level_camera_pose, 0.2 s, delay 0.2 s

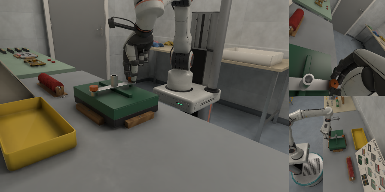R -42 209 769, 2 100 0, -28 1 96, 19, tips 22 45 176, 34 88 178, 9 84 177, -14 59 82, -30 58 74. Camera 1145, 1 35 93, 100 -4 0
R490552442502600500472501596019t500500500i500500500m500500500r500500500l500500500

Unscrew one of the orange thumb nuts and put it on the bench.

R490552443501600500407501538005t500511497i499494498m499496498r500502498l500502498
